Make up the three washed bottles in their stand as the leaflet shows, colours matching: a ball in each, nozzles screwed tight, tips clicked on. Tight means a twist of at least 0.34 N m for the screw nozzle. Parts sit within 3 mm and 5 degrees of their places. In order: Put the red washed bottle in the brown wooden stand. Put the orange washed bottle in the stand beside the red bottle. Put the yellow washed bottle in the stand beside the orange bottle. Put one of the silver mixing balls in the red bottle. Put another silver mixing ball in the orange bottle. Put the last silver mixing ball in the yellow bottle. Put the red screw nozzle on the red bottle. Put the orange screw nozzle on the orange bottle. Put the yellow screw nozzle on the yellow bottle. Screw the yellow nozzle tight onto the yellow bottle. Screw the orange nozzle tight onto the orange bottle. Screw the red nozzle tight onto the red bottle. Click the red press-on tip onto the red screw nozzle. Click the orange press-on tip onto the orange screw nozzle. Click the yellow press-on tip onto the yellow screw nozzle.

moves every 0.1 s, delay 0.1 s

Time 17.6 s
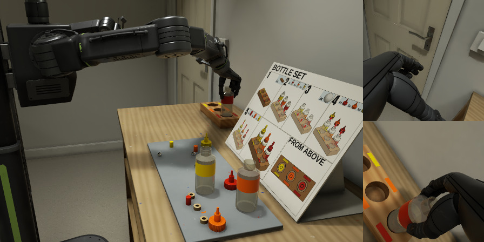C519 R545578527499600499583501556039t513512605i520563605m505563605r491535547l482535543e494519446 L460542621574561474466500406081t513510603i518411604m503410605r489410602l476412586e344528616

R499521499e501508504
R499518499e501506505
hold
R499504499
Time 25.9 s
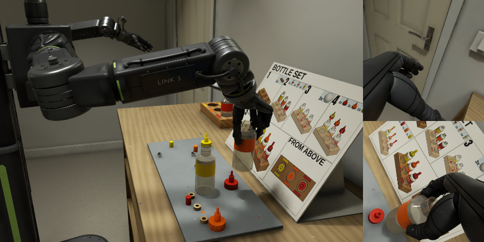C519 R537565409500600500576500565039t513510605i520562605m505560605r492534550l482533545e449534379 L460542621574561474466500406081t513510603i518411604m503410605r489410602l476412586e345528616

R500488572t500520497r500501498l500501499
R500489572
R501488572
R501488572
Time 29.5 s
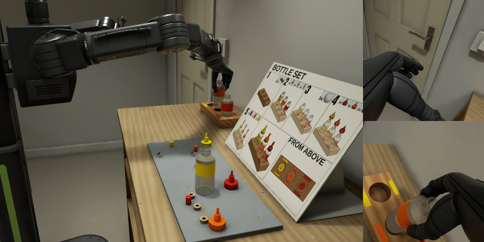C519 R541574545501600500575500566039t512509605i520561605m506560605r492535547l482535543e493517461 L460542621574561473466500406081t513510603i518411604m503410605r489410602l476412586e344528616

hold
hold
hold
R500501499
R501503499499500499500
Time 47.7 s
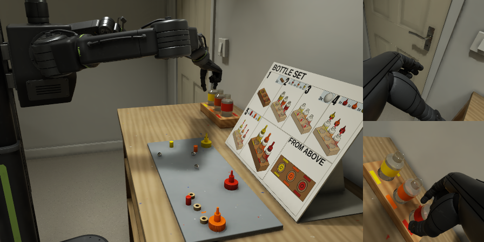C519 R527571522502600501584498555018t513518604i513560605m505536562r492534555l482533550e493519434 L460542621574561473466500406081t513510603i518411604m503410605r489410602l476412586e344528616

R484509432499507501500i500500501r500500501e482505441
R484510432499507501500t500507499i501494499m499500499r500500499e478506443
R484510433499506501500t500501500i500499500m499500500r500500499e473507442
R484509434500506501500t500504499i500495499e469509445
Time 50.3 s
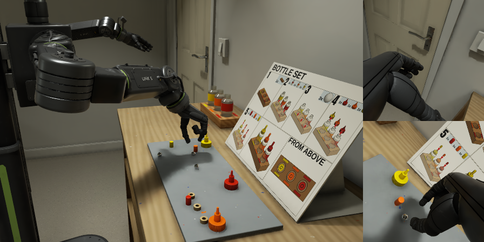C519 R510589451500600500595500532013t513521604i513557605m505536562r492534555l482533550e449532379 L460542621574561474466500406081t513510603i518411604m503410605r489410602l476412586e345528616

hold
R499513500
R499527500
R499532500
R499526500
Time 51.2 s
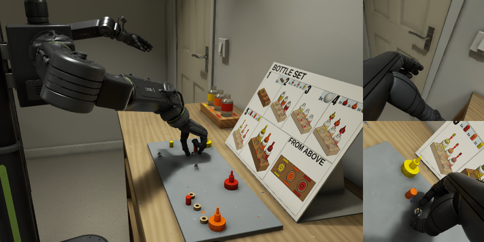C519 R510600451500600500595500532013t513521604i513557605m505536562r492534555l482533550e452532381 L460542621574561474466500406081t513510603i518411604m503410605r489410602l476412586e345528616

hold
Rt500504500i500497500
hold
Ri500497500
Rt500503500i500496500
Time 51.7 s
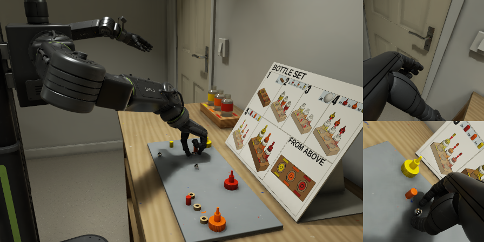C519 R510600451500600500595500532009t513524604i513555605m505536562r492534555l482533550e452532381 L460542621574561474466500406081t513510603i518411604m503410605r489410602l476412586e345528616

hold
Rt500503500i500496500
Ri500496500
Rt499503500i500495500
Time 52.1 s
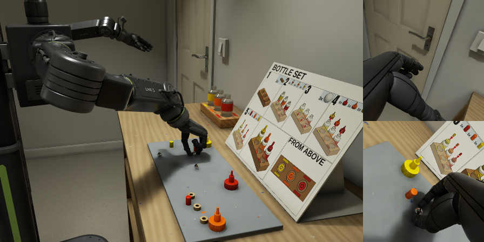C519 R510600451500600500595500532005t513527604i513552605m505536562r492534555l482533550e452532381 L460542621574561474466500406081t513510603i518411604m503410605r489410602l476412586e345528616

R499500499i500495500
Rt500499500i500498499
Rt501504499i501494498m500500499r500500499l501500499
Rt501505499i501494498m500500497r500500498l501500498
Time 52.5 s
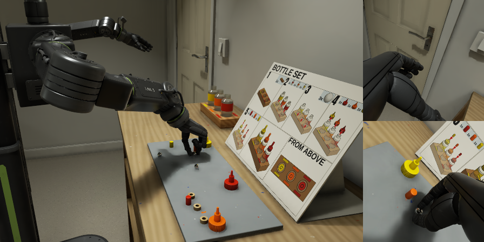C519 R510600451500600500595500532004t512527604i513550605m505536562r492534555l482533550e452532380 L460542621574561474466500406081t513510603i518411604m503410605r489410602l476412586e345528616

R499493500t501507498r500500497
R500481500m500500497l501500498
R503467506m500500497r500500498l500500498
R506457516499498500500i501494498r500501498l500500498
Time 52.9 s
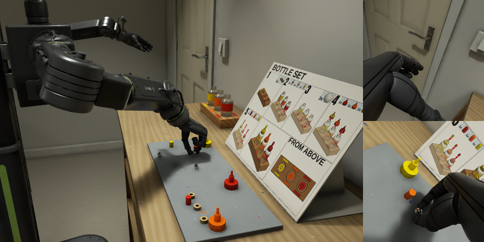C519 R511595451500600500595500532003t513528604i513550605m505537558r492534552l483533547e451532380 L460542621574561474466500406081t513510603i518411604m503410605r489410602l476412586e345528616

R512457529499496500500m500500498
R519465542500493500500
R524474551500492500500e549487532 Le501500500
R526481557500491500500m500500499r500501499l500501499
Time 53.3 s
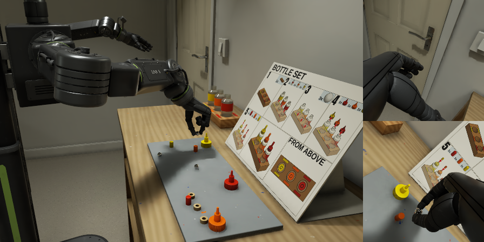C519 R515584461500600500593500537003t513528604i513549605m505537557r492534551l482533546e462530386 L460542621574561474466500406081t513510603i518411604m503410605r489410602l476412586e345528616

R526484558500491499500
R526485558500491499500
R526486559501491499500
R526486559501491500500
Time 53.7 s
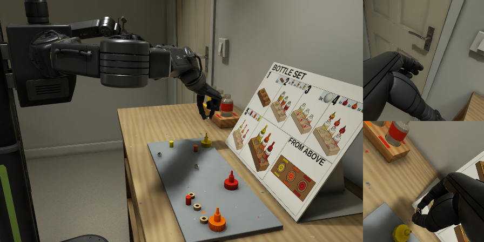C519 R525578483500600499588501547003t513528604i513549605m505537556r492535550l482534545e478525401 L460542621574561474466500406081t513510603i518411604m503410605r489410602l476412586e345528616

R526486559501491500500e533488552
R526486559501491499500e529488554
R527486559501491499500e525489555
R527486558501491499500
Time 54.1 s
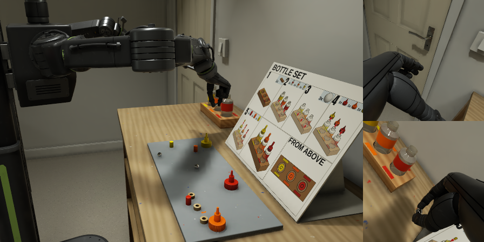C519 R533574500499600499583501555003t513528604i513549605m505537556r492535550l482534545e488521419 L460542621574561474466500406081t513510603i518411604m503410605r489410602l476412586e345528616

R526486558501492499500
R526487556501492499500
R522493548501493499500
R516502534501495499500
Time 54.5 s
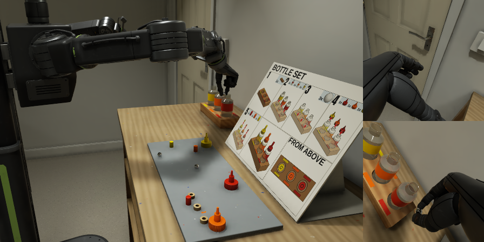C519 R542570519499600499578501563003t513528604i513549605m505537556r492535550l482534545e494519438 L460542621574561474467500406081t513510603i518411604m503410605r489410602l476412586e344528616

R509508519
R504507508
hold
hold
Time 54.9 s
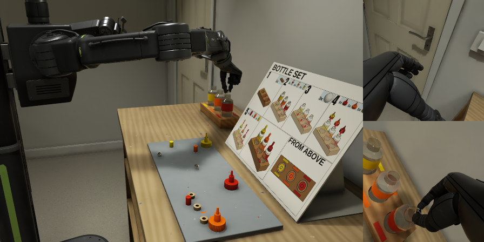C519 R545571527499600500576501566003t513528604i513549605m505537556r492535550l482534545e495521444 L460542621574561474466500406081t513510603i518411604m503410605r489410602l476412586e344528616

hold
hold
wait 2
R499499497
hold
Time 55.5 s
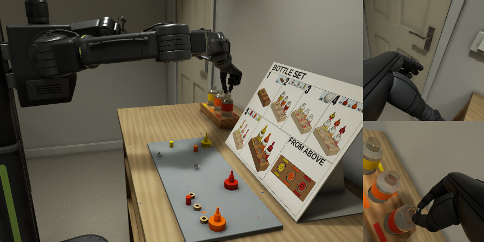C519 R545572527500600500576500565003t513528604i513549605m505537556r492535550l482534545e495521443 L460542621574561474466500406081t513510603i518411604m503410605r489410602l476412586e344528616

hold
hold
hold
R500500499500499500500t501503499i500498499
Rt499500500i500499500
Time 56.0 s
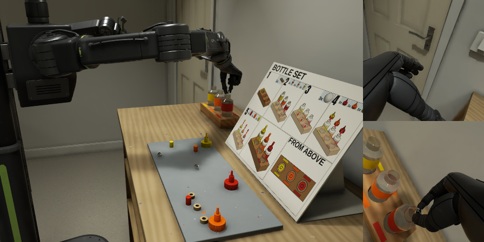C519 R545572526500600500575500566003t513528604i513550605m505537556r492535550l482534545e495521443 L460542621574561474466500406081t513510603i518411604m503410605r489410602l476412586e344528616

Rt500499500i500501500
R499499499t500498500i500501500
R499499499500499500500t500498500i500502500
R499497498t500497500i499503500
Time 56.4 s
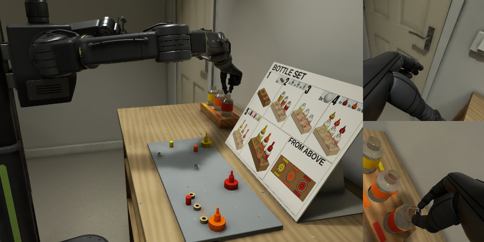C519 R545572526500600500575500566006t513526604i513551605m505537556r492535550l482534545e495521443 L460542621574561474466500406081t513510603i518411604m503410605r489410602l476412586e344528616

R497487496500499500500t500496500i499506500m500500502r500500502l500500501
R493477490500497500500r500498503e498488491
R482481477500491500500i500504500l500500501
R470494462500485500500t500499500m500500502r500499503l500500501
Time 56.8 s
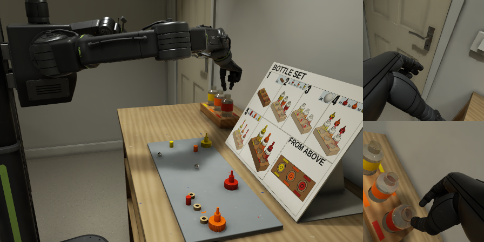C519 R542566522500600500571500571012t512522604i513557605m505537558r492533553l482534546e494519439 L460542621574561473466500406081t513510603i518411604m503410605r489410602l476412586e344528616

R461506451500481500500t500499500l500500501
R457512445500479500500m500500502l500500501
R456515443500478501500m500500502r500500501l500500501e476512436
R455516443500478501500r500500501l500500501e472511440
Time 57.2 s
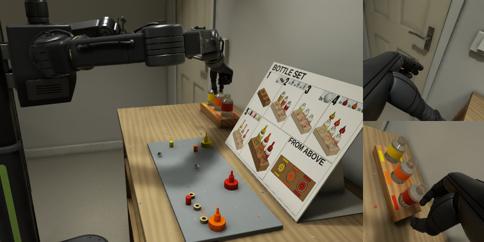C519 R529570505501600500552499585013t512521604i513558605m505537560r492534555l482533548e488522419 L460542621574561473466500406081t513510603i518411604m503410605r489410602l476412586e344528616

R455516444500478501500m500500502l501499502
R455516444499478501500l501499502
R455516443499478501500l500500501
R455516443500478501500m500500501l500500501
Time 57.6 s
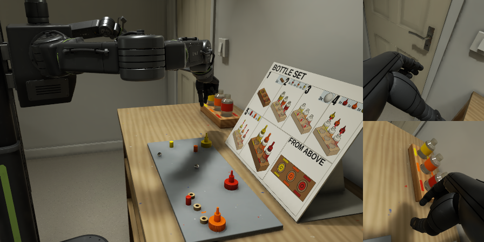C519 R515575487501600500530500595013t512521604i513558605m505537562r492534555l482533550e477526400 L460542621574561473466500406081t513510603i518411604m503410605r489410602l476412586e344528616

R455516444500478501500
R455516444500478501500
R455516444499478501500
R455516444499478501500
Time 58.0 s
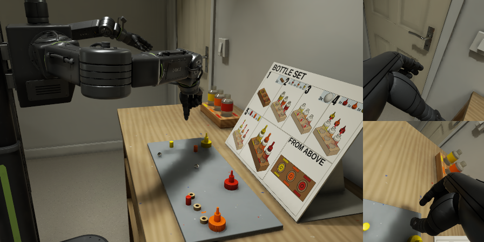C519 R500581468502600500506500600013t512521604i513558605m505536562r492534555l482533550e461530385 L460542621574561473466500406081t513510603i518411604m503410605r489410602l476412586e345528616

R455516445499478502500
R457516448499479502500
R466517458500483501500e461505485
R476518471500488501500e474504491
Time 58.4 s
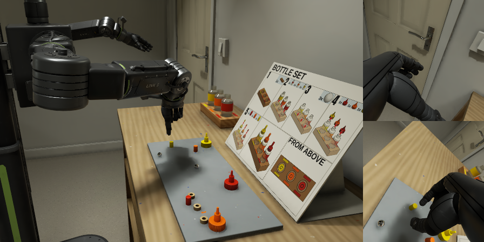C519 R488585454501600500486500599013t512521604i513558605m505536562r492534555l482533550e445532377 L460542621574561473466500406081t513510603i518411604m503410605r489410602l476412586e345528616

R487514484e487504496
R494508492499497501500
hold
hold
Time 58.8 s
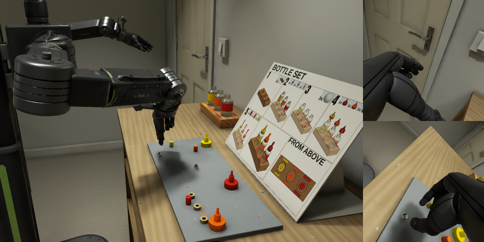C519 R485589450500600500480500598013t512521604i513558605m505536562r492534555l482533550e441533376 L460542621574561474466500406081t513510603i518411604m503410605r489410602l476412586e345528616

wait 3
R499500500
R499500501
hold
hold
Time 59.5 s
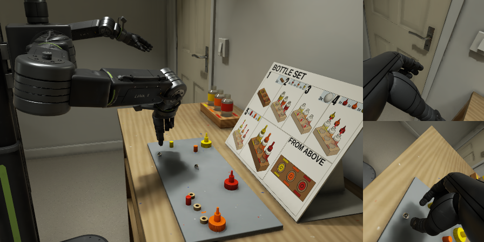C519 R485589450500600500480500598013t512521604i513558605m505536562r492534555l482533550e441533376 L460542621574561474466500406081t513510603i518411604m503410605r489410602l476412586e345528616

hold
R499515500
R499528501
R499533501
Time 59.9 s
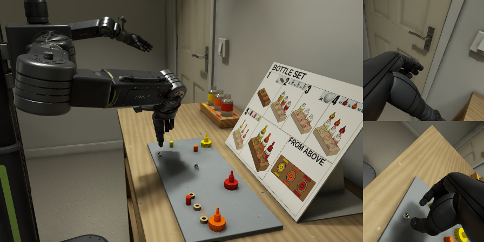C519 R485593450500600500480500598013t512521604i513558605m505536562r492534555l482533550e443532376 L460542621574561474466500406081t513510603i518411604m503410605r489410602l476412586e345528616

R499526501
R498516500
hold
hold
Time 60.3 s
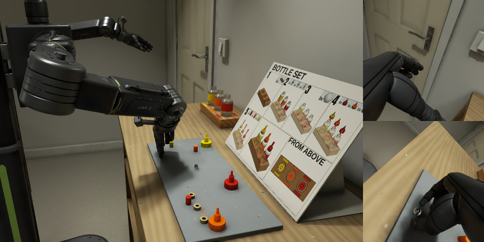C519 R485600450500600500480500598013t512521604i513558605m505536562r492534555l482533550e445532377 L460542621574561474466500406081t513510603i518411604m503410605r489410602l476412586e345528616

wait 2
Rt500502500i500497500
Rt500504500i500495500
hold
Rt500504500i501494500
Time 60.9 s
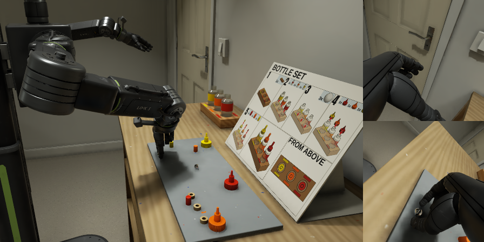C519 R485600450500600500480500598010t512524604i512556606m505536562r492534555l482533550e445532377 L460542621574561474466500406081t513510603i518411604m503410605r489410602l476412586e345528616

Ri501493500
Rt500503500i501493499
R500501498500500500500t500503500i501491499
Rt500503500i501492499
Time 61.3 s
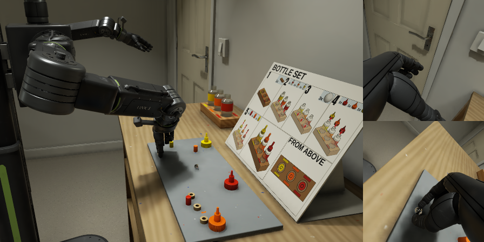C519 R485600451500600500480500598004t513527604i513551606m505536562r492534555l482533550e445532377 L460542621574561474466500406081t513510603i518411604m503410605r489410602l476412586e345528616

Rt500501500i500496499
Rt501505498i501493497m500500498r500500498l500500498
R499499499t501506498m500500497
R499488499t501508498i501493498r500500497l501500498
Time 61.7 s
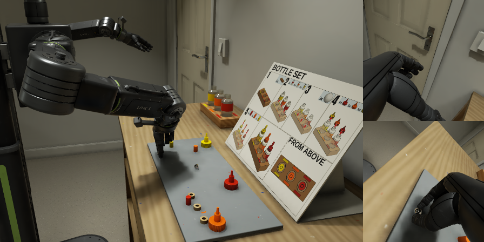C519 R485600450500600500480500598003t513527604i513549605m505537561r492534554l482533549e445532377 L460542621574561474466500406081t513510603i518411604m503410605r489410602l476412586e345528616

R500474502m500500497l501500498
R506460511500502500500r500500498
R513455523500503500500t500506498m500500497l500500498
R521462538500505500500r500501498l500501499
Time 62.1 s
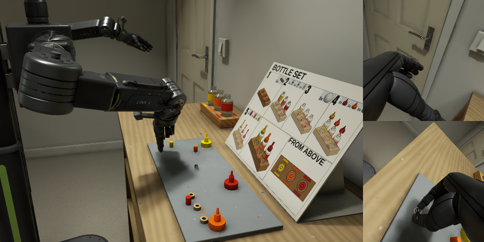C519 R487589453500600500482500598003t513528604i513549606m505537558r492533551l483533547e445532377 L460542621574561474466500406081t513510603i518411604m503410605r489410602l476412586e345528616

R528473548500506500500l500501499
R531482555501507500500t501507498l500501499
R533486557501507500500m500500499r499501499
R532488558501507499500e553491539 Le500500501
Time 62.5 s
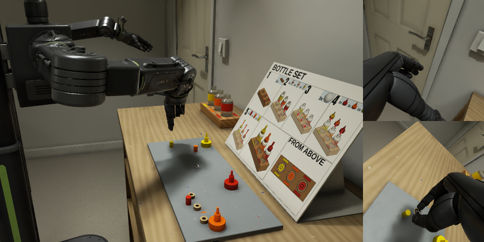C519 R496582468499600500488500599003t513527604i513549606m505537556r492534550l482534545e462530386 L460542621574561474466500406081t513510603i518411604m503410605r489410602l476412586e345528616

R532488558501507499500
R533488558501507499500
R533488558501507499500
R534489559501507499500
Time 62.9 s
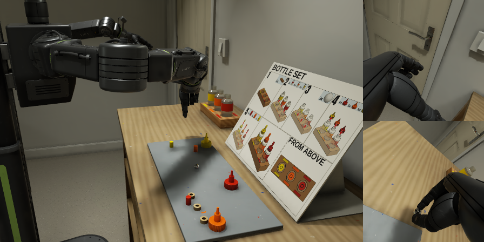C519 R508578489499600500496500600003t513527604i513549606m505537556r491535550l482534545e478527401 L460542621574561474466500406081t513510603i518411604m503410605r489410602l476412586e345528616

R533489559500507499500e535489554
R533489558500507499500
R533489558501508499500
R534488558501508499500
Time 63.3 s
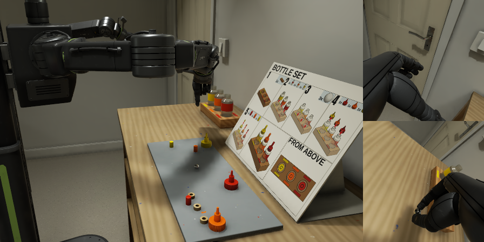C519 R518575506499600499503501600003t513527604i513549606m505537556r491535550l482534545e489524419 L460542621574561474467500406081t513510603i518411604m503410605r489410602l476412586e345529616

R534489558501508499500
R534489558500507499500e515494566
R533489558501507498500
R533489556501507498500
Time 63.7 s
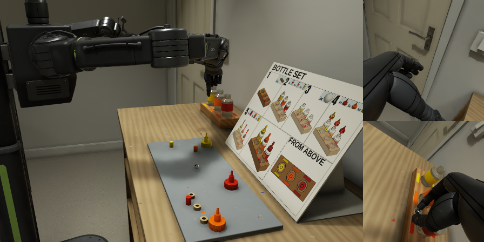C519 R529571526498600500511501599003t513527604i513549606m505537556r491535550l482534545e494522440 L460542621574561474467500406081t513510603i518411604m503410605r489410602l476412586e344528616

R531491553501507498500
R524499541500506499500
R516507527
R508509513
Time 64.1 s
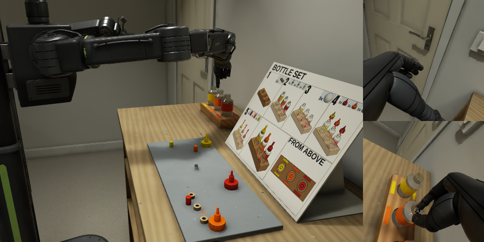C519 R539570544499600500519501598003t513527604i513549606m505537556r491535550l482534545e494524460 L460542621574561474467500406081t513510603i518411604m503410605r489410602l476412586e344528616

hold
Rt501506499i501494499
Ri501495499m500500501
Rr500500501
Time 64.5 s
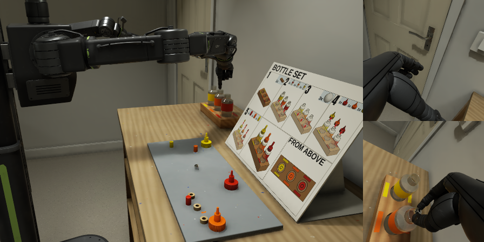C519 R540571545500600500519500598003t513528604i513549606m505537556r491535550l482534545e494525462 L460542621574561474466500406081t513510603i518411604m503410605r489410602l476412586e344528616

Rl500500501
hold
hold
R500499497
hold
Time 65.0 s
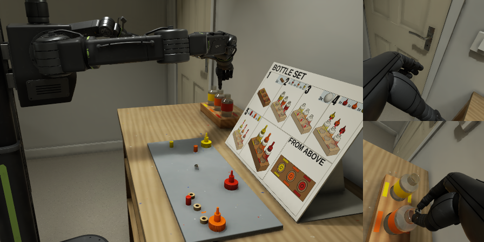C519 R540571545500600500519500598003t513528605i513549606m505537557r491535551l482534546e494525462 L460542621574561474466500406081t513510603i518411604m503410605r489410602l476412586e344528616

hold
hold
Rt500504499i500496499
Rt500501500i500499500
Rt500499500i500501500
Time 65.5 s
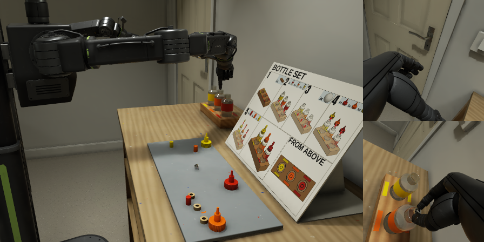C519 R541571545500600500519500598003t513528605i513549606m505537557r491535551l482534546e494525462 L460542621574561473466500406081t513510603i518411604m503410605r489410602l476412586e344528616

Rt500499500i500501500
R499499498500499500500t500498500i500502500
R499497498t500497500i500502500
R498487495t500495500i499507500m500500501r500500501l500500501
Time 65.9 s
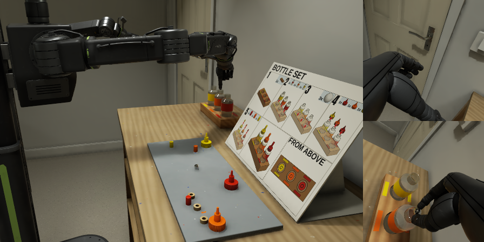C519 R541571545500600500519500598007t513525605i513551606m505537557r491535551l482534546e494525462 L460542621574561473466500406081t513510603i518411604m503410605r489410602l476412586e344528616

R496477489t500495500i499507499m500499503r500499502
R492481471t500497500m500500504r500499503l500500501e502485468
R487492453i500502499m500499503l500500501
R484504439501500500500m500500502r500500502l500500501
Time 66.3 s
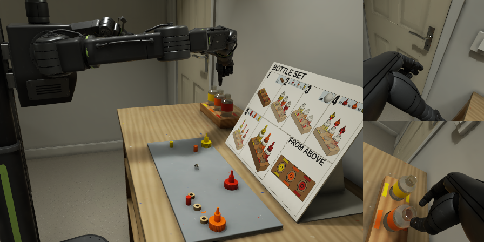C519 R539566540500600500519500598014t512521605i512558606m506536560r491534553l481534547e495521452 L460542621574561473466500406081t513510603i518411604m503410605r489410602l476412586e344528616

R482510433m500500502r500500502l500500501
R481512432
R481513432l501500501
R481513432e480505437
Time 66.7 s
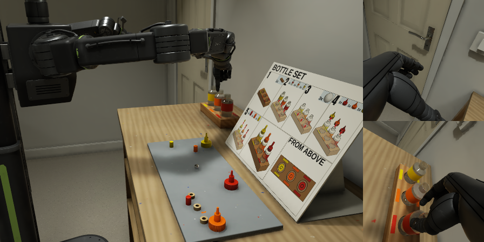C519 R534569519501600501519499598014t512521605i513558605m506536562r491534555l481534548e492522429 L460542621574561473466500406081t513510603i518411604m503410605r489410602l476412586e344528616

R481513432499500501500
R481513432l500499501
R481513432
R482514432
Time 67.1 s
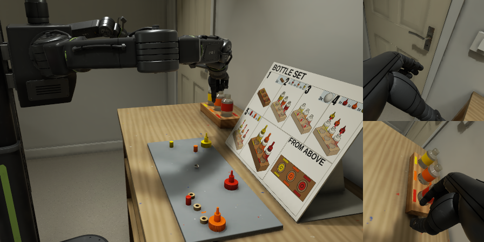C519 R528573497501600501519499598014t512520605i513558605m506536562r491534555l482533549e483524409 L460542621574561473466500406081t513510603i518411604m503410605r489410602l476412586e344528616

R482514432
R481514433
R481513433
R481513433
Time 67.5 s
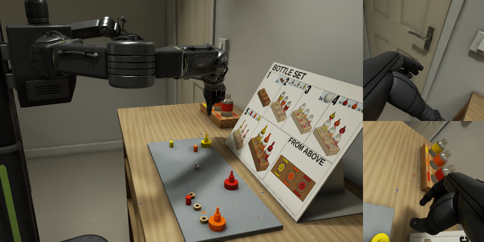C519 R522578475501600501519499598014t512520605i513558605m506536562r491534555l482533550e470528393 L460542621574561473466500406081t513510603i518411604m503410605r489410602l476412586e344528616

R481513432500501500500
R481514432
R481514432
R482513434
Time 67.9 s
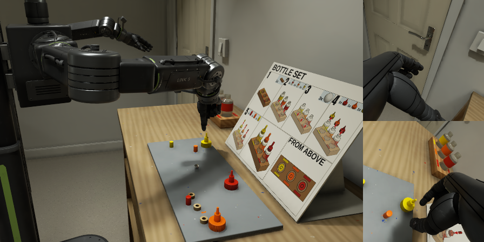C519 R517582452501600501520499598014t512520605i513558605m506536562r491534555l482533550e455531382 L460542621574561473466500406081t513510603i518411604m503410605r489410602l476412586e345528616

R483513437
R486516450e470505489
R490517465e482506494
R495513482
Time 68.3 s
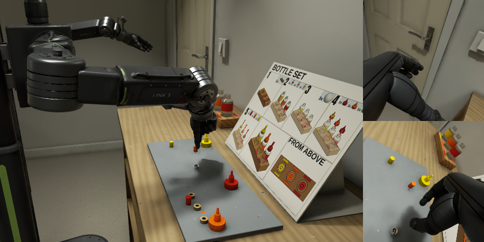C519 R512587433501600501520499598014t512520605i513558605m506536562r491534555l482533550e443532377 L460542621574561474466500406081t513510603i518411604m503410605r489410602l476412586e345528616

R497507492
hold
hold
hold
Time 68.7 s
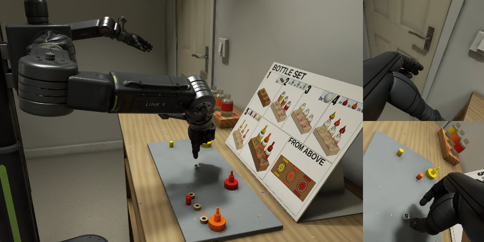C519 R511589430501600501520499598014t512520605i513558605m506536562r491534555l482533550e443533376 L460542621574561474466500406081t513510603i518411604m503410605r489410602l476412586e345528616

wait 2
R500500500
R499500501
hold
R499499501
hold
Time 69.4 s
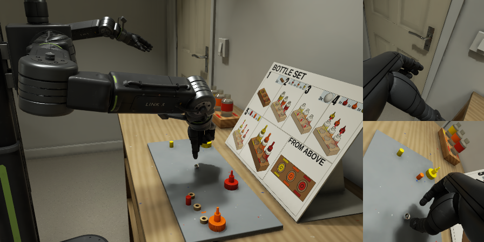C519 R511590431500600501520499598014t512520605i513558605m506536562r491534555l482533550e443533376 L460542621574561474466500406081t513510603i518411604m503410605r489410602l476412586e345528616

hold
R498498490500508500500
R496497479500515500500
R495495470500521500500
R494495467500524500500
